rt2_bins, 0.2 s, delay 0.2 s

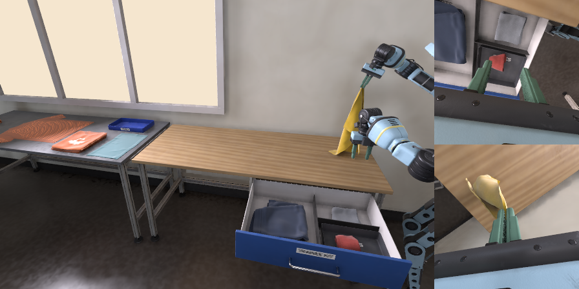R 514 -137 668, 33 0 -94, 94 1 33, 3. L 442 322 426, 0 1 -100, -95 -30 0, 50. Base. Camera 455 1591 1031, 49 -76 -44, -85 -53 -3

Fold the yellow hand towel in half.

0 128 128 128 128 128 128 252 128 128 128 128 128 128 140 128 128 128
